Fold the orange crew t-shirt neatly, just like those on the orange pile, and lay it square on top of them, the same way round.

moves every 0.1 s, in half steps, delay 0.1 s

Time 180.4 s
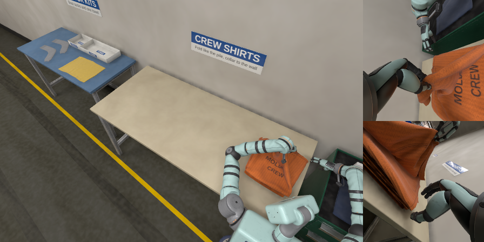C550 R700798404493591541429467562050t512508604i517571605m503570605e711790305 L643767410493595531402499482000t511471605i518460605m503458606e568769408

R493496505 L482494499
hold
L498496498
hold
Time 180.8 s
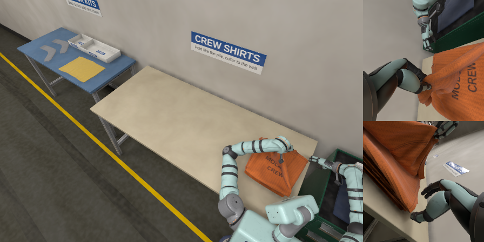C550 R699798405494591541428467562050t512508604i517571605m503570605e710789307 L640767410493595530402500479000t511471605i518460605m503458606e564768409

hold
hold
L500498498
R499496496 L502498498
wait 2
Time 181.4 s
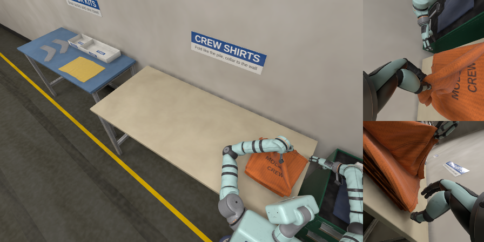C550 R699798405494591541428467562050t512508604i517571605m503570605e710789307 L640767410493595530402499479000t511471605i518460605m503458606e564768409

hold
hold
R497502504502498500500t500503500i500498500
R495508509504496501500t501509500i500495500m500498500
R494514513506494503500t500503500i500498500m500500501
